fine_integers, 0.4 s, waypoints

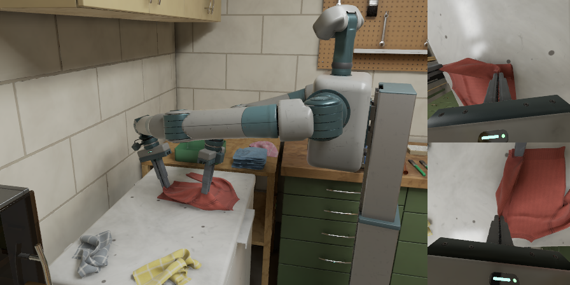R 484 140 88, 13 10 -99, -4 -99 -11, 3. L 680 107 59, -34 0 -94, 94 6 -34, 4. Base. Camera -35 1243 665, 38 -87 -30, -91 -40 1
48379,13962,8758,-30272,755,-1911,271,67981,10658,5869,-19639,-20882,3491,373,0,0,0

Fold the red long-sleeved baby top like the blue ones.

48653,10133,7579,-29116,2135,-1689,416,68435,8970,5166,-19850,-20627,3480,511,4,-9,0
